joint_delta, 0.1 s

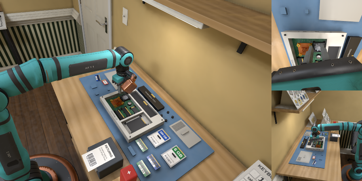R joints 11 2 95 0 83 81, 666 -124 83, 0 -1 -100, 100 -3 0, 24. Base. Camera 134 -617 743, 60 44 -67, 65 -75 8

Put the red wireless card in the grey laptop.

R431500500505501628507 B500500500
